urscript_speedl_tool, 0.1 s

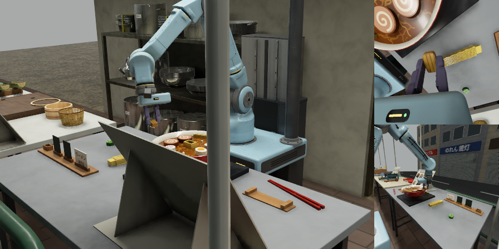R -136 394 1344, 11 95 -29, -93 -1 -38, 22. Base. Camera 540, -1 29 96, 100 3 0

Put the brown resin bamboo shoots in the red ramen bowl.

speedl(in_tool([0.205, -0.170, 0.069, 0.22, 0.06, -0.61]), a=5)
rq_move(210)
set_base([0.000, 0.000, 0.00])
